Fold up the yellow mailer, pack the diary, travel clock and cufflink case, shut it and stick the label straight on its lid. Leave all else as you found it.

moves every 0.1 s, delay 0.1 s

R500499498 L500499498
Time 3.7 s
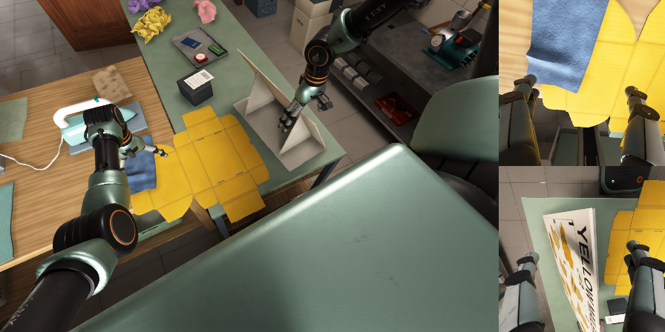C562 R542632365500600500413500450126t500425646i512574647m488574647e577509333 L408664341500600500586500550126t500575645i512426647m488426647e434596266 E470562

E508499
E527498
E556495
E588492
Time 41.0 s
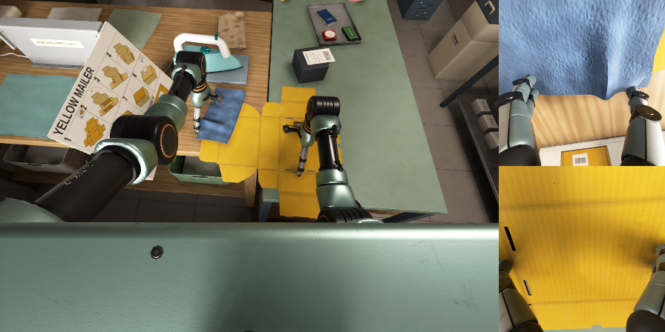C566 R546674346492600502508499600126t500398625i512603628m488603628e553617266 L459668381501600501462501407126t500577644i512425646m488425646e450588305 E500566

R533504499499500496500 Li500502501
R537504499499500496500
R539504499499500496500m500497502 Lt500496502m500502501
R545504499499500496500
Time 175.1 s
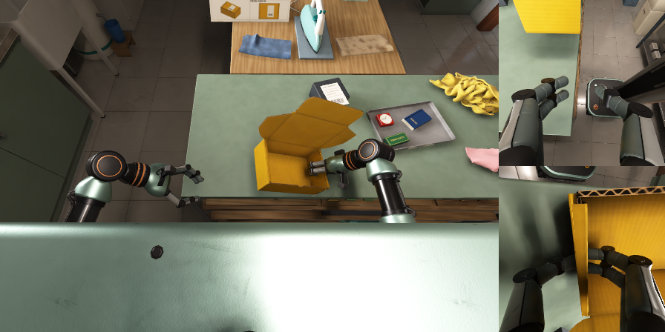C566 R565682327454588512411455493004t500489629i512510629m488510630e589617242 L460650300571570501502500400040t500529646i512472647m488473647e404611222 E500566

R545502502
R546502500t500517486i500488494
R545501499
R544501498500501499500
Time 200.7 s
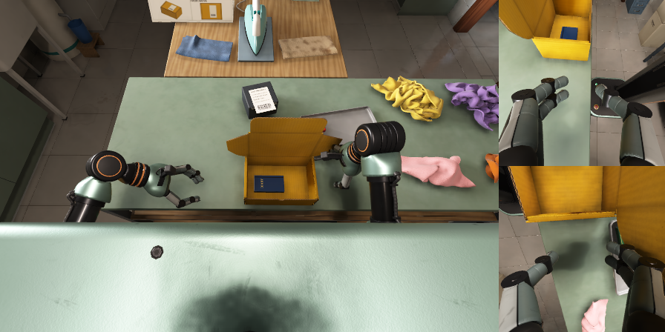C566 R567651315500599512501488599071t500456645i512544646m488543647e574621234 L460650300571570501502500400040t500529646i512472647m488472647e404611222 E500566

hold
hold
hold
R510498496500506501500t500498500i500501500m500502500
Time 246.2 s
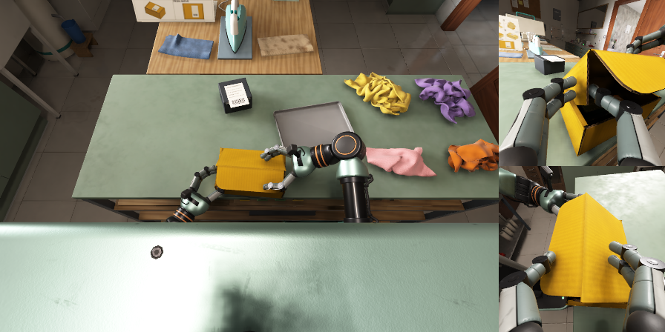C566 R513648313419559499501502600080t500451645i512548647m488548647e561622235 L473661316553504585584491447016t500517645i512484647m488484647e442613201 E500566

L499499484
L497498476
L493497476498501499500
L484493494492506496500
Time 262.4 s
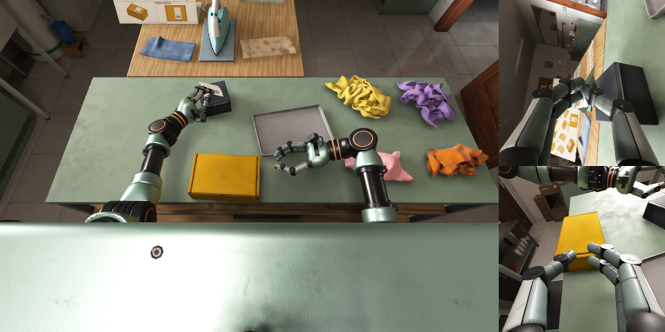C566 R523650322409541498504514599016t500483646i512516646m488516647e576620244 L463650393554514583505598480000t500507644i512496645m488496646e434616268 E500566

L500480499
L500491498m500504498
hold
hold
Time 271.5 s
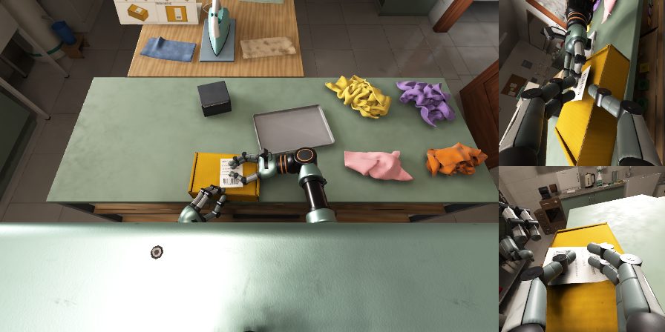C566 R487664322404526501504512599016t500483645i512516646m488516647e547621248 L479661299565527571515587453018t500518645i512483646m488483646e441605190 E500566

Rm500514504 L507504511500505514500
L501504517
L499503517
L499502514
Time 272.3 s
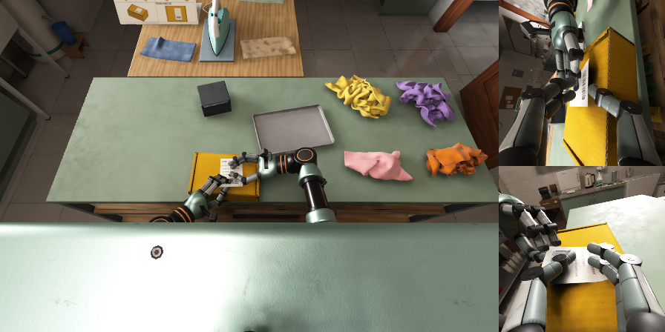C566 R487664322404526501504512599016t500483645i512516646m488516647e547621248 L480663308564535568502588453013t500515645i512485646m488485646e443609196 E500566

Lt500495500i500505500m500505500
Lt500495500i500505500
Lt500495500i500505500m500505500
Lt500495500i500505500m500505500
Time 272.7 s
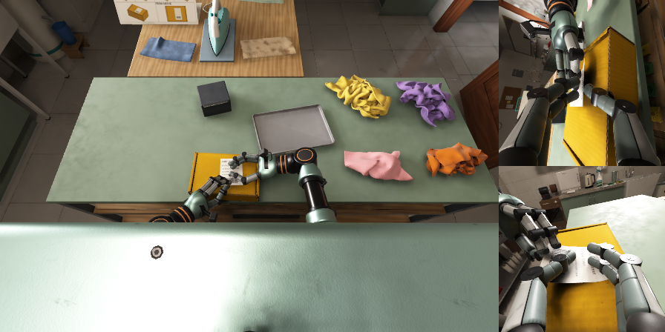C566 R487664322404526501504512599016t500483645i512516646m488516647e547621248 L480663308564535568502588453002t500509645i512491647m488490646e443609196 E500566

Lt500496500i500505500m500505500
Rm500514503 Lt500499500i500502500m500502500
Lt500497498i500503498m500501499
Lt500493496i500505497m500503498
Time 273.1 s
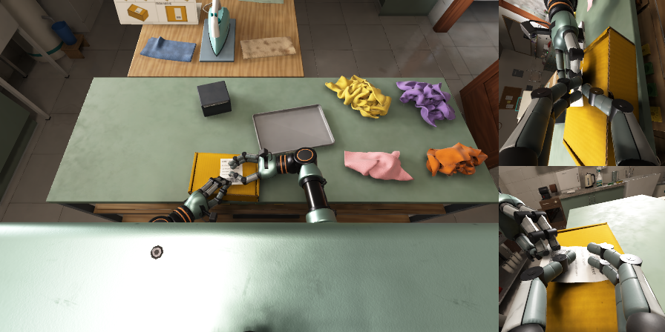C566 R487664322404526501504512599016t500483645i512516646m488516647e547621248 L480663308564535568502588453000t500508646i512493647m488493647e443609196 E500566

Lt500491495i500506497m500505497
Lt500492496
hold
R500505500 Li500507497
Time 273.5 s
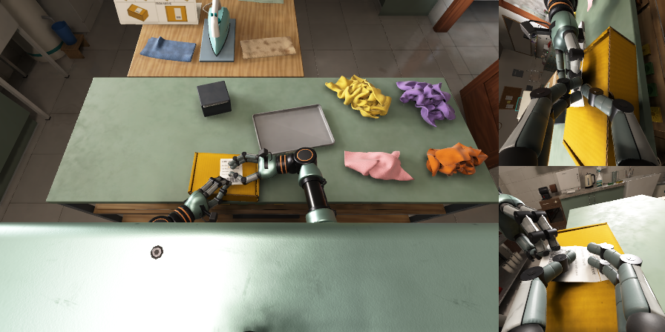C566 R486664322404526501504512599016t500483645i512516646m488516647e547621248 L480663308564535568502588453000t500507645i512493646m488494646e443609196 E500566

R500503500
L498500502500502500500
L497500502500504500500
Rm500512503 L497500502500504500500
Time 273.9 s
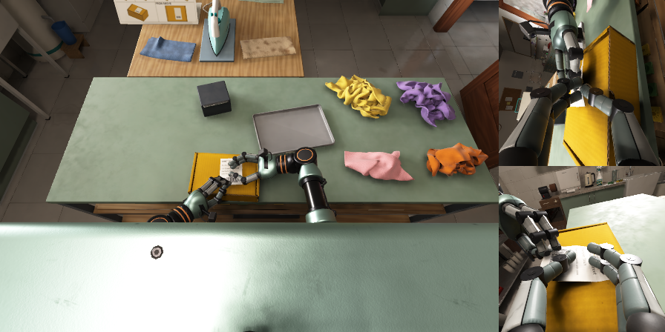C566 R486664322404527501504513599017t500483645i512516646m488518647e547621247 L480663308566535567501588453000t500507645i512493646m488494646e441610197 E500566

L497500501500504500500
Rm500510502 L497500501500504500500
L497500501500504500500
Rm500509502 L498500501500503500500
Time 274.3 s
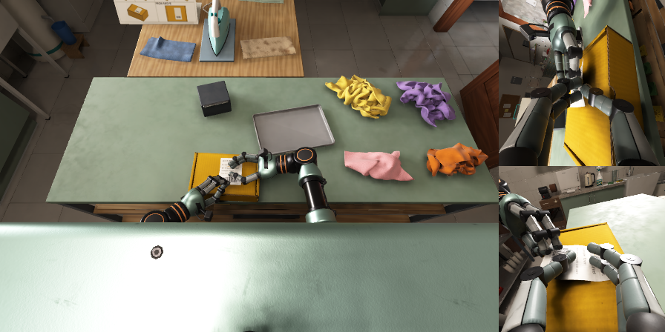C566 R486664322404527501504513599017t500483645i512516646m488519647e547621247 L479663308570535562498588453000t500507645i512493646m488494646e437611199 E500566

R501504499
Rm500508502
Rm500507502
hold
Rm500506501
Rm500505501
hold
Rm500504501 L499499499
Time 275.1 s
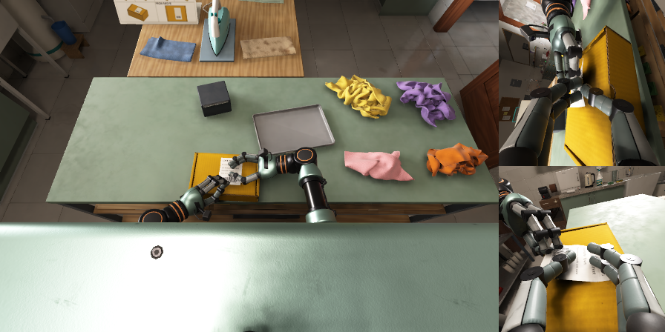C566 R486664322404527501505513599018t500483645i512516646m488519647e547621247 L479663308571535562498588453000t500507645i512493646m488494646e436612199 E500566

hold
Rm500503501
hold
Rm500503501
Rm500503501
hold
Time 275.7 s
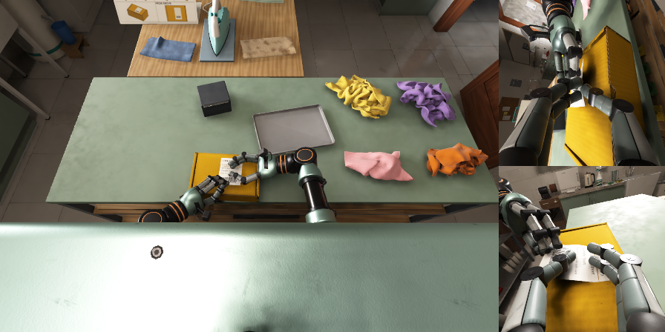C566 R486664322404527501505513599017t500483645i512516646m488518647e547621247 L479663308571535562498588453000t500507645i512493646m488494646e436612199 E500566

R501506499m500502501
Lt500496499i500503499m500502500
Lt500499500i500501500m500501500
R501506497m500503501 Lt500502500i500498500m500498500
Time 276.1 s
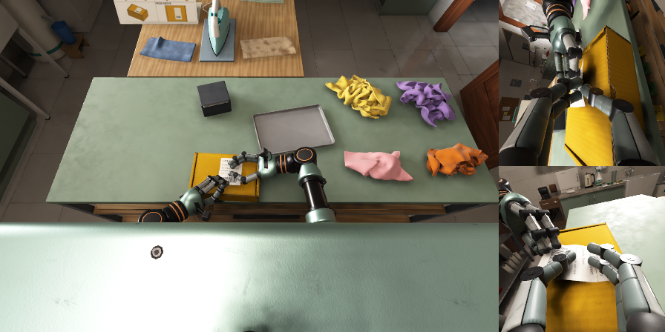C566 R486664322404527501505512599016t500483645i512516646m488516647e547621247 L478663308571535562498588453000t500507645i512493646m488493646e436612199 E500566

L501499500t500503500i500497500m500497500
Lt500504500i500496500m500495500
Lt500509500i500492500m500492500
L500500500t500510500i500493500m500493500
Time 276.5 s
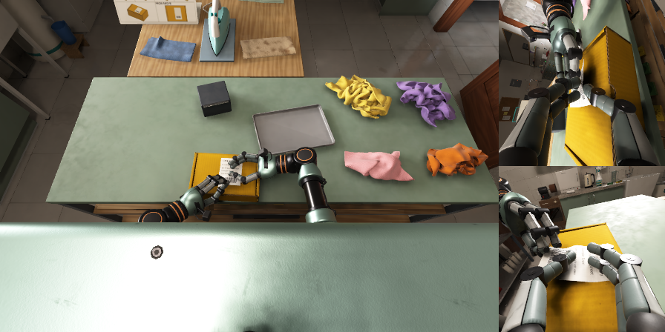C566 R486664322404527501505512599016t500483645i512516646m488516647e547621247 L479663308571535562498588453003t500510645i512490646m488490646e436611199 E500566

Lt500510499
Lt500509500m500497500
Lt500509501m500498501
R501507497503499498500
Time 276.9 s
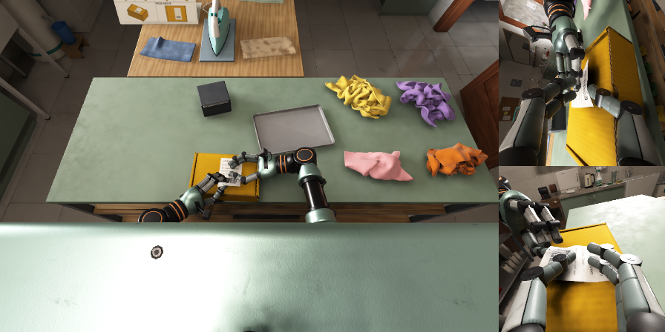C566 R486664322404526501505512599016t500483645i512516646m488516647e547621247 L479662309571535562498588453016t500516644i512484646m488484646e436612199 E500566

R501508495512498497500 Lt500508502i500499500
R502509494519496496500 L499503499
R502509494520495495500 Lt500508502
R502509495519496495500 L500503500
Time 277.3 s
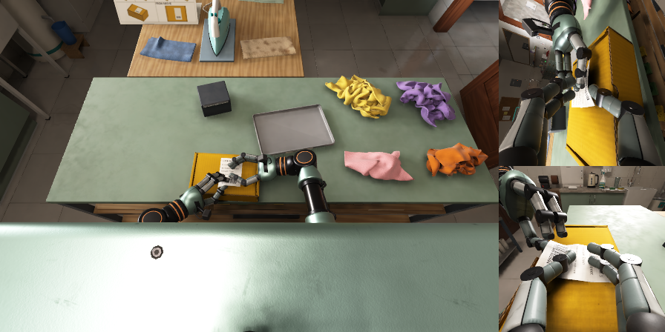C566 R486665321404529504500486599016t500483645i512516646m488517647e546621245 L479662309571535562498588453018t500518645i512483646m488483647e436612200 E500566

R502509495518496496500m500502500 Lt500507502
R501509496514497496500t500498501
R501509497507499497500t500496502
Rm500499500 Lt500505501
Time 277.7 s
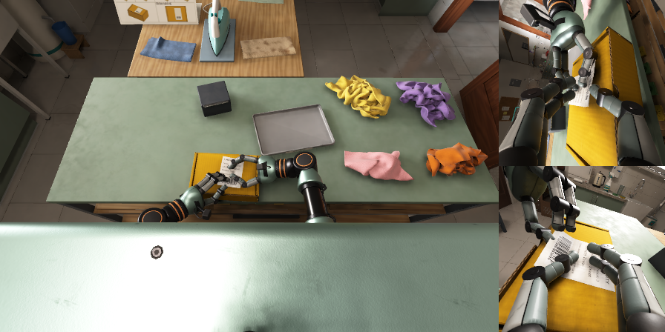C566 R487666320405532506495467594013t500488644i512516646m488519647e545621242 L479662309570535562498588453020t500520646i512483646m488483647e436612200 E500566

Rt500493503 Lt500504501
Rt500492503m500498500
Rt500491503 Lt500503501
Rt500490503m500497499
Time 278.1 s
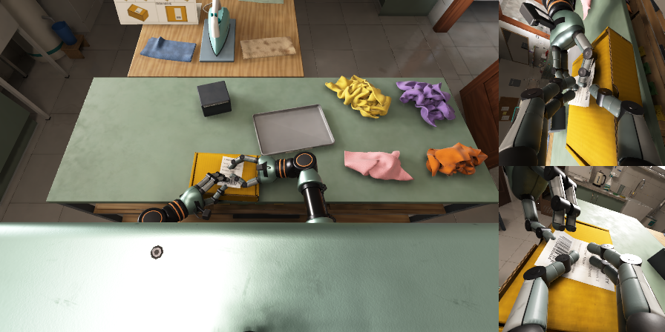C566 R487666320406532506495467594013t500487644i512516646m488518647e545621242 L479662309570535562497588452020t500520646i512483646m488483647e436612200 E500566

Rt500489503 L500502501t500503501
Rm500497499 L500500500
Rt500488503m500497499 L499499499t500502500
Rt500488503m500497499 L499498498
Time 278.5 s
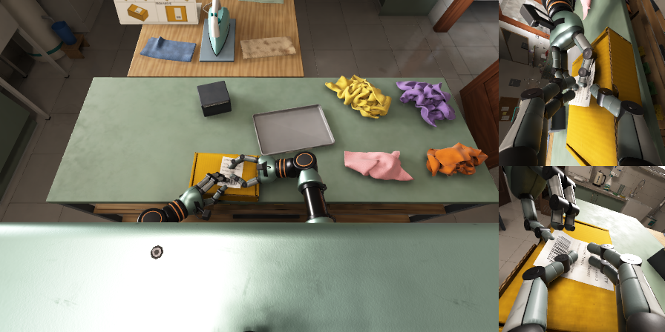C566 R487665320406532506495467594014t500485645i512516646m488517647e545621242 L478662308570535562497588453022t500522647i512483646m488483647e436611199 E500566

Rt500489504 L498498496t500499499
Rt500489504m500498500 L497498493t500497498
L496498491t500494498
Rm500501500 L495498489t500493497
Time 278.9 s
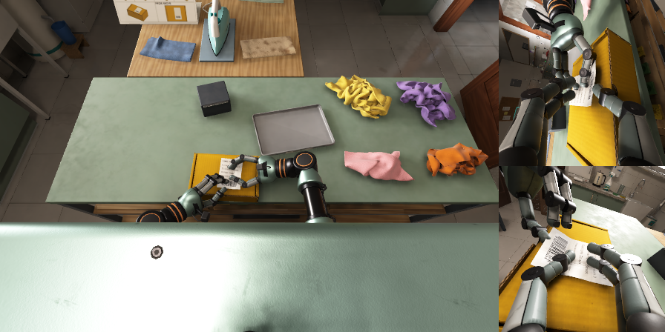C566 R486665320405532506495468595017t500481647i512516646m488514646e545621241 L478661306570535562497588453025t500525647i512483646m488483647e435610197 E500566

Rm500501500 L494497486t500491497
Rt500495501m500502500 L493495482t500490497
Rt500497500 L492494480t500491497
R503510500502500497500t500501499 L492493479t500490496
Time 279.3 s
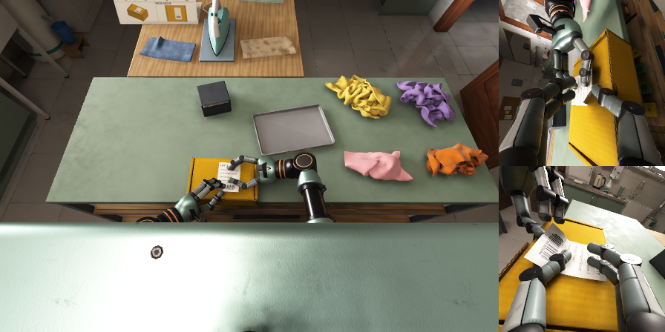C566 R486665319405530506495468595022t500477647i512516646m488516646e545621241 L476660301571534562498589454019t500519646i512483646m488483647e432607193 E500566

Rt500501499 L492494484t500496498
Rt500501500 Lt500502501
Rt500501500
Rt500501500
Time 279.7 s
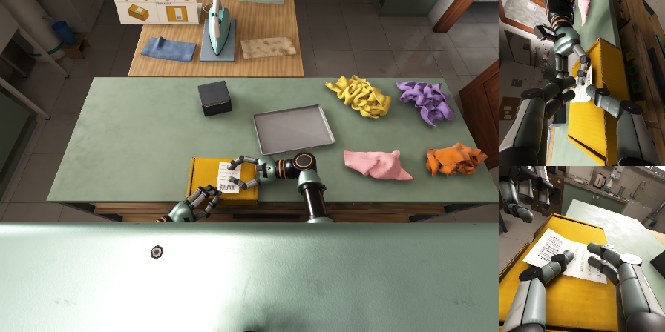C566 R486666320405531505495468595020t500479646i512516646m488516646e546621243 L474659297571534562498588453016t500516645i512483646m488483647e429604190 E500566

Rt500502500 Lt500502501
Rt500502500 L501500502
Rt500502500
Rt500502500 L501500503
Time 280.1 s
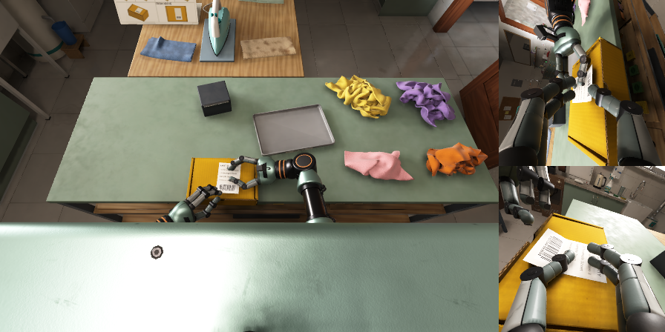C566 R486666320405531505495468595018t500481646i512516646m488516646e546621242 L474659297571534562498588453018t500518646i512483646m488483647e429604190 E500566

Rt500502500
hold
hold
hold
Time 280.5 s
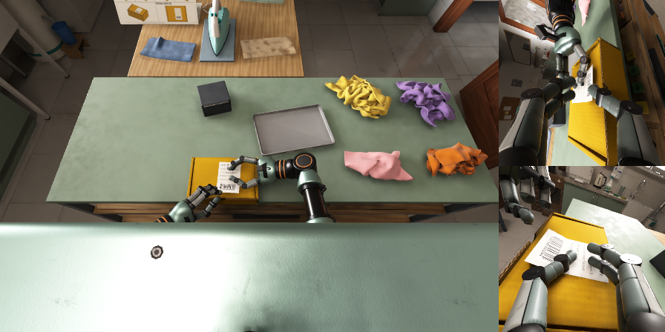C566 R486666319405531505495467594015t500484646i512516646m488517646e546621242 L474659297571535562498588453018t500518646i512483646m488483647e429604190 E500566

R504501501t500495500i500504500m500504500 L509511484
R506494502t500485500i500513500m500514500 L517522469
R512488502t500473499i500521500m500521500 L514530474
R515484501t500471499i500526500m500526500 L506534488
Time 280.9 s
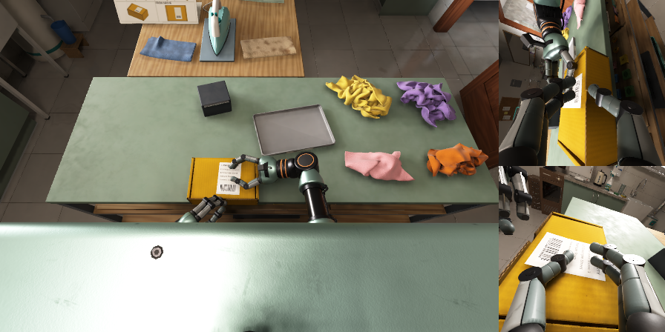C566 R489663319406533506494467594038t500471646i512526646m488527646e547621240 L478667288571535562498588453018t500518646i512483646m488483647e436602186 E500566

R509490501499500500500i500522500m500521500 L501532500
R502497502497500501500t500489500 L499526506
R499500502496500501500t500497501 L499515510
R499501502497500500500 L499505512
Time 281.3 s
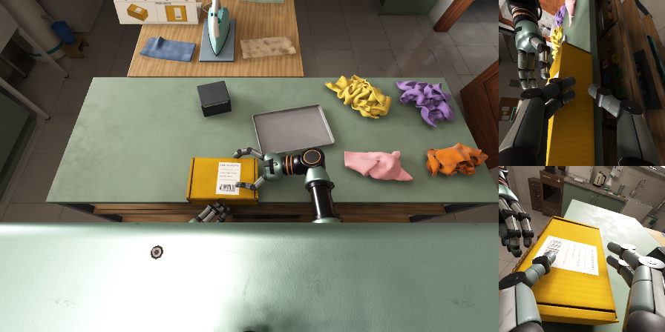C566 R491661320405532505495470595079t500451645i512547647m488547647e549622241 L479678290571534562498588453018t500518646i512483646m488483647e437607192 E500566

R499501502497501500500 L500501511
R500500501496501501500 L501500510
R500500501496500501500 L501499510
R499501501497500500500 L500499511
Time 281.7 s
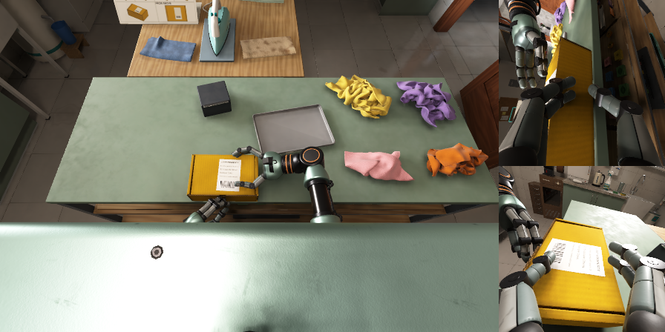C566 R491661321405532504496476597079t500451646i512548646m488548646e548622243 L479678295571535562498588453018t500518646i512483646m488484647e437610196 E500566

R499501502497500500500 L500500510m500499500
R499500502496500501500 L500499507
R499500502496500501500 L501494498
R499500501497501500500 L501486490
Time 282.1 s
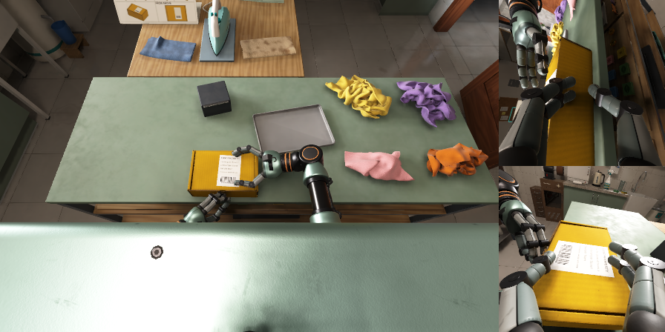C566 R490662322405531502496481598079t500451646i512548646m488548646e549621244 L479677297571535562498588453018t500518646i512483646m488483647e437610196 E500566

R499500500497501500500 L500472489
R499500500496500500500 L500461496499501500500t500499500m500501500
R499500501496500500500 L500468509493504497500i500501500
R500500502497500500500 L500483521485508493500
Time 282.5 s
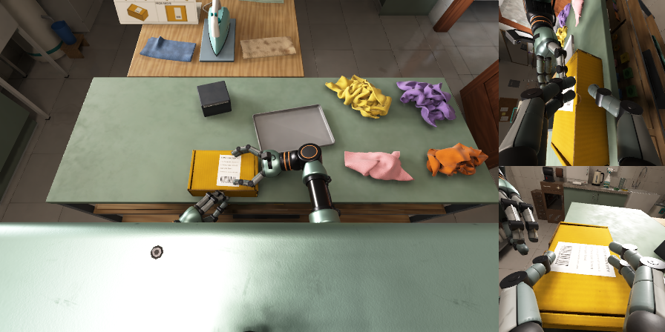C566 R490662323405531501497486599079t500451646i512548646m488548646e548621247 L479664297573536558498586449017t500518646i512483646m488484647e435607192 E500566

R500501502498500500500 L498490530480511492500
L497493533477511493500
L497495534475511495500
L498497532475511496500
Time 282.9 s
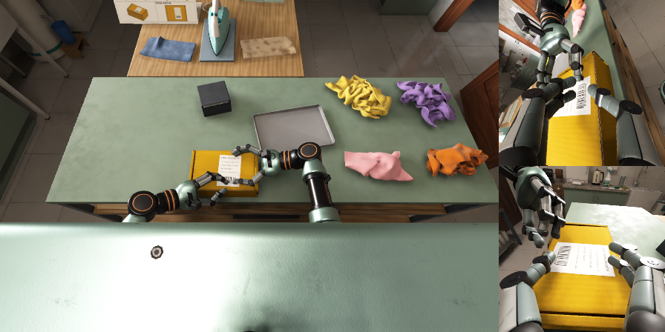C566 R490662323405531500497488599079t500451646i512548646m488548646e549621246 L478661309584544532495565424016t500517646i512484646m488484647e427617213 E500566

L498498530477510497500
L497498527479509498500
L497499522483508499500
L498499517487506500500
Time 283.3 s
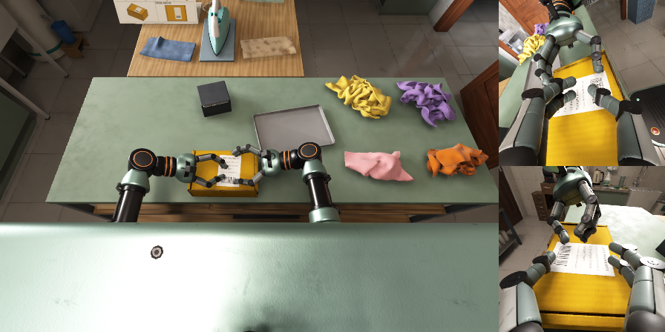C566 R490662323405532500497488599079t500451646i512548646m488548646e548621246 L477661321589546505485538409016t500517646i512484646m488484647e426621239 E500566

L499499509492503500500
hold
L501499498
hold
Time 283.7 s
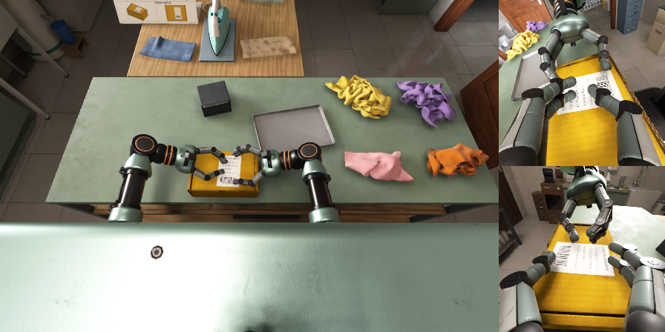C566 R490662323405531500497488599079t500451646i512548646m488548646e548621246 L476661323589546499483531407016t500517646i512484646m488484647e426621245 E500566

hold
hold
L500499499
R501499500 L500499497
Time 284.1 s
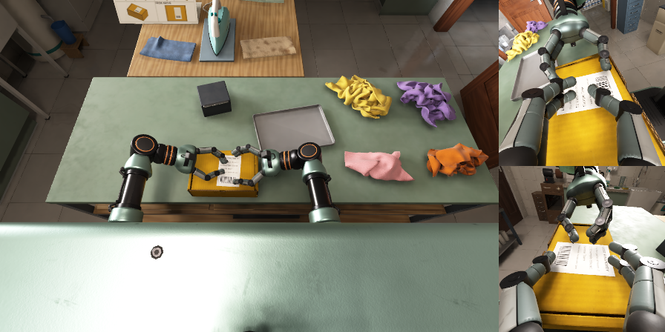C566 R490662323405531500497488599079t500451646i512548646m488548646e548621246 L476661323589546500483532407016t500517646i512484646m488484647e427621245 E500566

hold
hold
hold
hold
R500502498501500500500 L512504498501501501500
